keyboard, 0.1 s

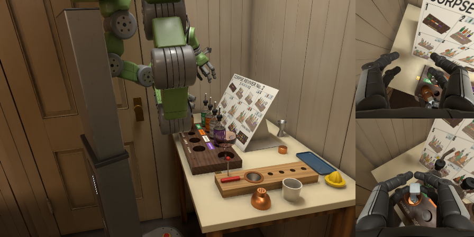R 33 362 1123, 44 56 70, 85 -1 -53, 0, tips 19 -10 143, 18 6 142, -18 18 146, -18 -18 146. L 145 263 1266, 38 91 20, 47 0 -88, 65, tips 18 40 147, 18 -41 147, -18 -40 147, -18 40 147. Base. Camera 529, -3 36 93, 100 7 0

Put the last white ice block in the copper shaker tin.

R> a1 f6 w1 x1 L> x1
